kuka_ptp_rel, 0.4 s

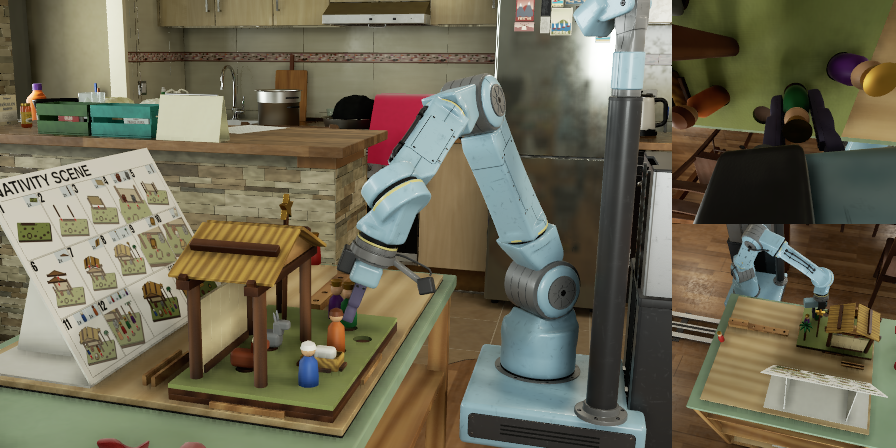R joints -42 24 33 96 -54 66 57, 319 466 63, 33 9 -94, 26 -97 0, 24. Torso joints 387. Base. Camera -1 1565 446, 29 -93 -21, -95 -30 0

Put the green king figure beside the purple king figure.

PTP_REL {A1 -0.16, A2 0.42, A3 -0.25, A4 0.87, A5 -0.24, A6 -1.31, A7 1.26}
GRIP(14.8)
